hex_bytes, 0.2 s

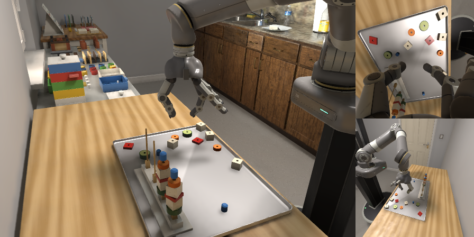R 19 366 814, 0 100 -1, 99 0 10, 43, tips 0 -35 176, 30 124 157, 0 32 178, -30 123 159. Base. Camera 519, 0 44 90, 100 -1 0

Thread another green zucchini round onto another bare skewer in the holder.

9CA88398D7F180E883B67800800800800800800800800800800800800800800800
